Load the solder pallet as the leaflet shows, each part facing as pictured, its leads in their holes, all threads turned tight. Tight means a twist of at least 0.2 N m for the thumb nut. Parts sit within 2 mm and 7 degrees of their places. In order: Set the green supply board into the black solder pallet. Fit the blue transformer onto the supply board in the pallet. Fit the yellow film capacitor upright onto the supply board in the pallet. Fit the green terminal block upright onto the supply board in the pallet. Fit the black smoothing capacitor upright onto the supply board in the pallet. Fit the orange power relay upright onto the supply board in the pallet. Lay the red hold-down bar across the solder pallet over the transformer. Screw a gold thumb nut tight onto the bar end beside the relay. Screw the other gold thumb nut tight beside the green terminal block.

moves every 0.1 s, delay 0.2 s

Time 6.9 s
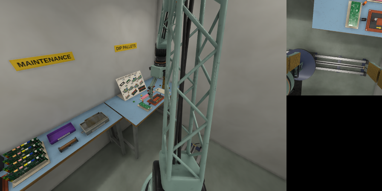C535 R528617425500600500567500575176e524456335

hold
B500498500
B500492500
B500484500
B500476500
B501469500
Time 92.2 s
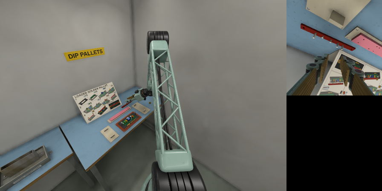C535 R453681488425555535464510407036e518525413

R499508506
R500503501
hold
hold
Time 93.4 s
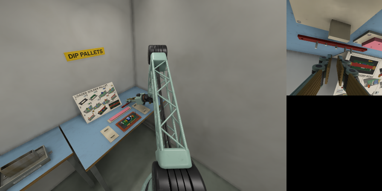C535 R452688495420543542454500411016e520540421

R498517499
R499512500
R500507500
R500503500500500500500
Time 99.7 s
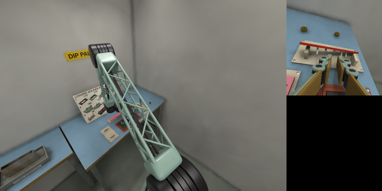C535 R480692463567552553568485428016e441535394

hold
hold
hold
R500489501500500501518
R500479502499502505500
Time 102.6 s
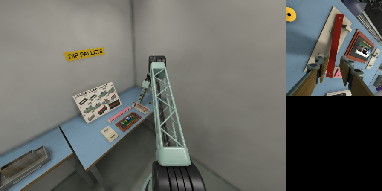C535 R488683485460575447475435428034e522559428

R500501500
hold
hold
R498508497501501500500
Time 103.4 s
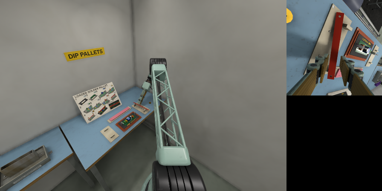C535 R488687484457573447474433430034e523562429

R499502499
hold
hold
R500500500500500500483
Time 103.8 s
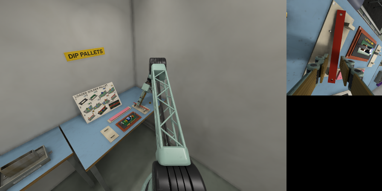C535 R486690482456573448473434430034e523561429

hold
hold
hold
hold
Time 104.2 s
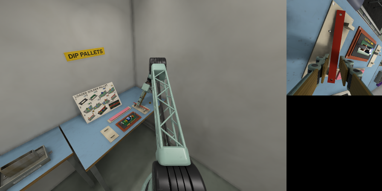C535 R486689482456573448473434430024e523561429

hold
R500498500500500500493
R500489500501499500504
R500479499502497501500
R498476494508487503500
R495478489514476506500
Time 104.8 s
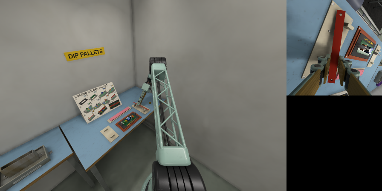C535 R486688482456573448474434430021e523559428

R494481485517468507500
R494484484518464507500
R494487484517461507500
R494487483515460507500
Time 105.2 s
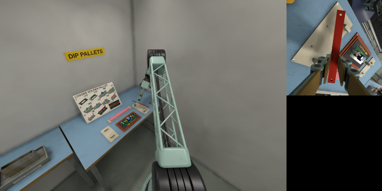C535 R485679478465579450502448415021e517544423

R493488484512460507500
R493490483510460508500
R494493483508460510500
R494494483506460511500
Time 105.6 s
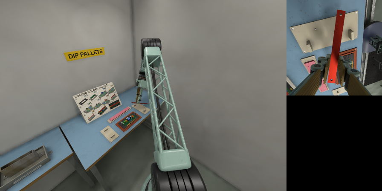C535 R482673471482587455556471422021e507529415

R493496484505460511500
R493497484504460512500
R494498483503460513500
R494498483502460513500
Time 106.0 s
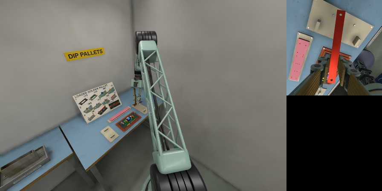C535 R479671464494590458594491466021e499520409

R493499483502460513500
R493499484503461514500
R493500484503461515500
R494501484503461515500
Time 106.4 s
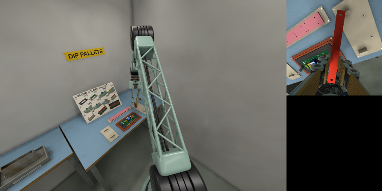C535 R476671456501592460596510526021e494514404

R494502484504461514500
R494503483505461514500
R493503484506461513500
R493504484506461512500
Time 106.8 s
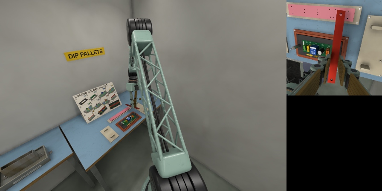C535 R474671449502594466561525575021e491507398

R494505485507461511500
R494507485508460510500
R494507484509460509500
R493507484510460507500
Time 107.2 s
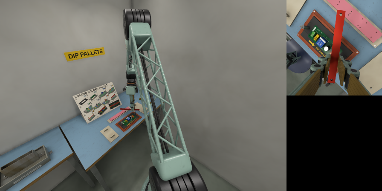C535 R471674443502597477504523597021e489500391

R494507485510462505500
R495506487509466503500
R496505490507474502500
R497503493504482501500
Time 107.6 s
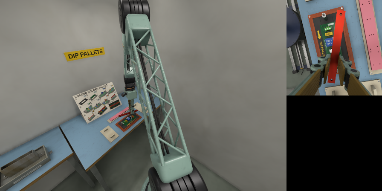C535 R468677436501600492447507584021e487493383

R499502496502490500500
R499501499500497500500
hold
R500500500
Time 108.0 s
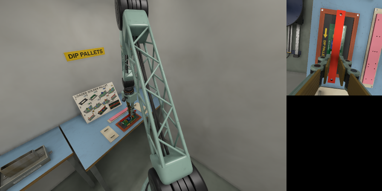C535 R467679433500600501424500565021e485490380

hold
R500501500
R500502500500501499500
R500503500
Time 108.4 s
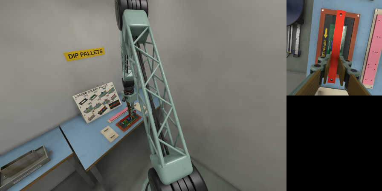C535 R467679433500600500424500565021e485490380

R500502500500500499500
R500502500
R500502500
R500504500
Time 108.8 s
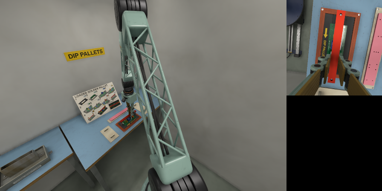C535 R467680433501600500425501566021e484491381

R500506500
R500507500
R500506500
R500504500
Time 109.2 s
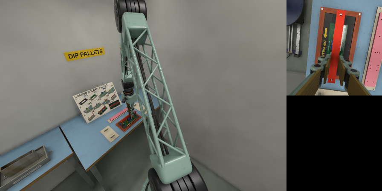C535 R467682433501600500425501566021e483492382

hold
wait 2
R500500500500500500516
hold
hold
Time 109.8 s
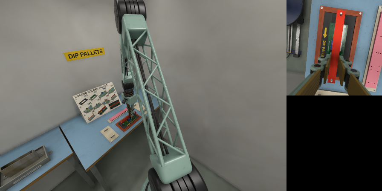C535 R467684433501600500425501566021e483493383

hold
hold
hold
R500495501
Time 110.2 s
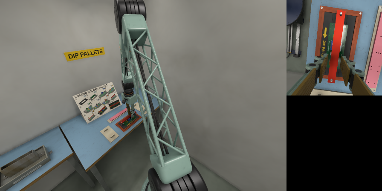C535 R467684433501600500425501566037e483493383

R501486502500501500500
R503481513500503500500
R507483531500507500500
R511489547500511500500
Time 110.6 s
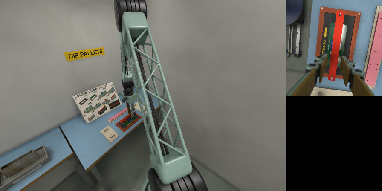C535 R467680434501600500425501567037e484492382

R514493555500514500500
R514495558501514501500
R514497560501514500500
R515498560501514500500
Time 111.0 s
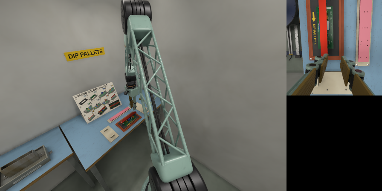C535 R472675454501600499438501578037e489494386

R514500560502514500500
R515504560503514500500
R514507559503515500500
R514514558503514500500
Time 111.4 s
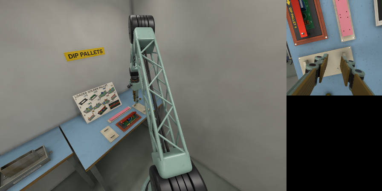C535 R478674479501600498455502589037e494505397

R514520557503513500500
R512526553503512500500
R511528547503512500500
R509525538503510500500
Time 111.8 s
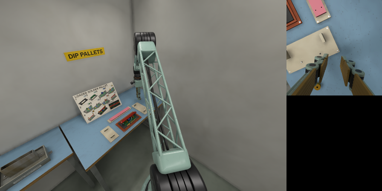C535 R484680503500600497474503597037e499522410

R506519528503507500500
R503512517
R501505507503501500500
hold
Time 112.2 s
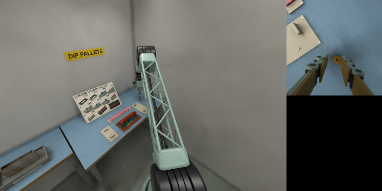C535 R487689516500600497487503599037e501541420

R500500500
hold
R500504500501500500500
R500509500
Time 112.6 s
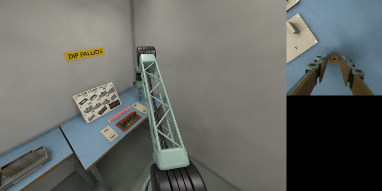C535 R488690519500600499487501599037e502542421

R500512501
R500511501
R500507501
hold
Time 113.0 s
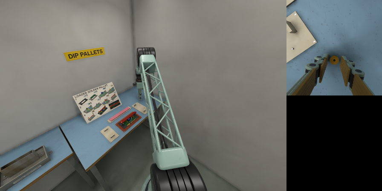C535 R488694519500600500487500599037e501543421

hold
hold
R499500499500500500483
hold
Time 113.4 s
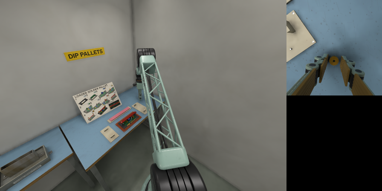C535 R488695519500600500487500599037e501545422

R500500500
hold
hold
R500500500
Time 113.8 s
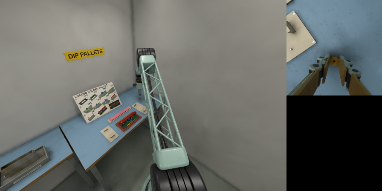C535 R488695519500600500487500599025e501544422

R500498500500500500493
R500489499500499500504
R499478495500497500500
R497469481500490500500
R495466465499481500500
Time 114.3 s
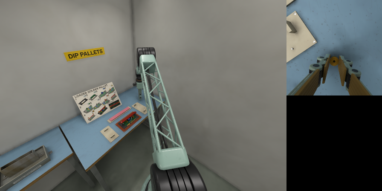C535 R488692518500600500486500599025e501543421

R493467453499475500500
R492470448498471500500
R491479444497469499500
R491488442497468499500
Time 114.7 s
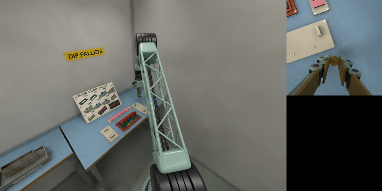C535 R485679503499600502458497591025e501524411

R491495441497468499500
R491499440497467499500
R491502440497467500500
R492504441497468500500
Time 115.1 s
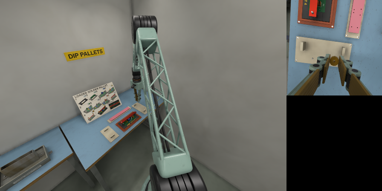C535 R481674478500600503421498561025e498505398

R492506444497470500500
R492507449497472499500
R494506461498478499500
R496504472498484500500
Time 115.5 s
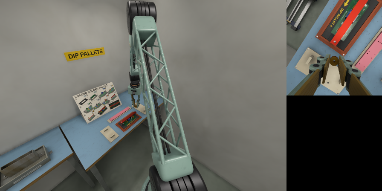C535 R478676454500600502402499519025e495495388

R498502486
R500501496498498500500
hold
R500501501499500500500
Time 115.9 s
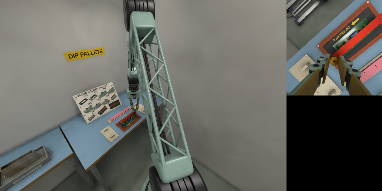C535 R476677444500600501400500500025e492491384

hold
hold
R500501499
R500502499
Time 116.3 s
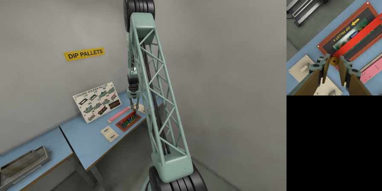C535 R476677444500600500400500500025e492492384

hold
R500501500
R500502500
R500503500
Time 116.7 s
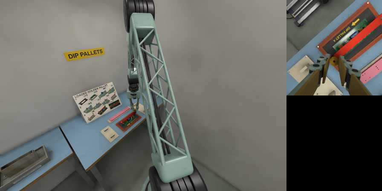C535 R476678444500600500400500500025e492492385

R500504500
R500504500
R500503500
hold
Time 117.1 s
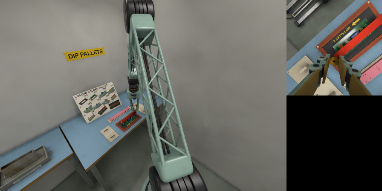C535 R476679444500600500400500500025e492493385

R500501500
hold
R500501500500503500500
R500501500500517500500
R500501500500532500500
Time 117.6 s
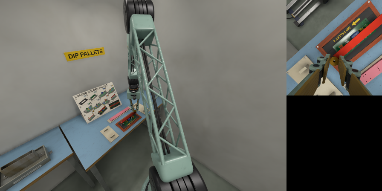C535 R476680444500600500400500501025e492493386

R500501500500539500500
R500501500500540500500
R500501500500540500500
R500501500500540500500
